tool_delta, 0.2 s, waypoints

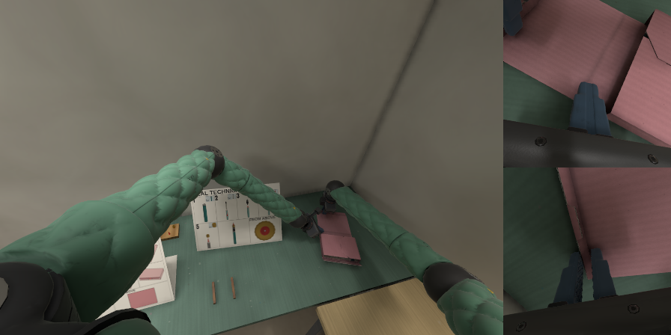R 408 885 682, 2 99 14, -13 14 -98, 12. L 358 894 563, 72 68 13, 16 1 -99, 0. Base. Camera 910, 0 64 77, 100 0 0

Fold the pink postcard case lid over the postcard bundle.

R500499501494500500499 L489502507500498500501
